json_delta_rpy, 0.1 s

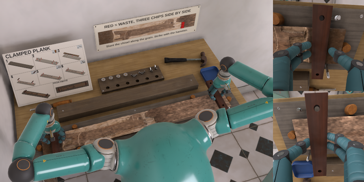R 319 -426 85, 0 0 -100, 2 100 0, 29, tips 0 -24 145, 12 23 146, -12 23 146. L 330 432 57, -1 1 -100, 2 100 1, 37, tips 0 31 144, 12 -24 146, -12 -24 147. Base. Camera -543 310 1376, 61 -20 -77, -31 -95 0

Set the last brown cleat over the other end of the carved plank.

{"right": {"grip": 0.12}, "left": {"position": {"x": -0.4, "y": 0.3, "z": 0.3}, "grip": 0.36, "thumb": {"thumb_x": 0.0, "thumb_y": -0.9, "thumb_z": 0.1}}}
